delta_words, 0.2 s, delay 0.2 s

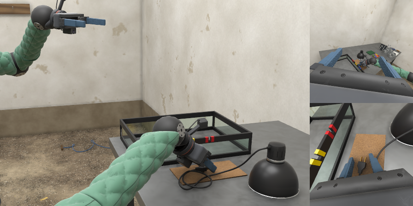R 159 455 982, 58 67 46, 62 0 -78, 45. L -211 40 1207, 91 7 -41, -41 2 -91, 110. Camera 1298, 0 26 97, 100 -1 0

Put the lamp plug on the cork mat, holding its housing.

R up 6 tipaway 0 close 1 L right 0 tipaway 0
